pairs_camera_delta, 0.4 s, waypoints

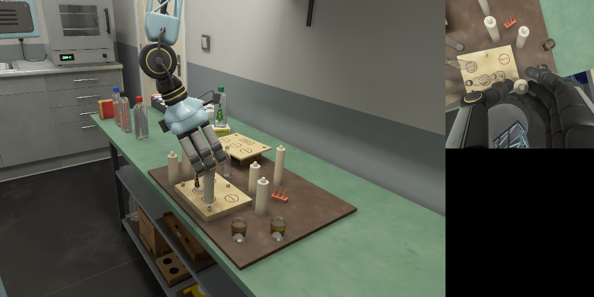R -40 32 820, 40 84 38, 28 28 -92, 24, tips 0 -24 176, 30 19 177, 0 23 179, -30 18 177. Base. Camera 550, 2 -92 -40

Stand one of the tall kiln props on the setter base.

position x=-1 y=+12 z=+5 rotation rx=+0.0 ry=+0.1 rz=+0.0 grip=-15 thumb thumb_x=+0 thumb_y=+4 thumb_z=-1 index index_x=+0 index_y=+0 index_z=+0 middle middle_x=+0 middle_y=-6 middle_z=-2 ring ring_x=+0 ring_y=+0 ring_z=+0 | base forward=+0 left=+0 turn_left=+0.0
